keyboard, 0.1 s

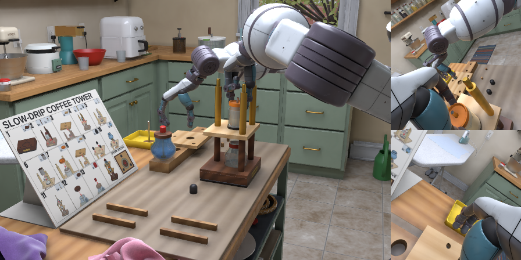R -66 446 1539, 7 100 -3, -92 7 38, 77, tips 22 9 153, 34 106 155, 9 107 154. L 128 304 1286, -2 100 1, 52 2 -86, 30, tips 22 -23 153, 22 -91 155, 9 -56 79. Base. Camera 559, 0 30 96, 100 0 0

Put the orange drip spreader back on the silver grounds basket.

R> f9 x1 L> x14 thumb 0 4 0 index -1 -5 1
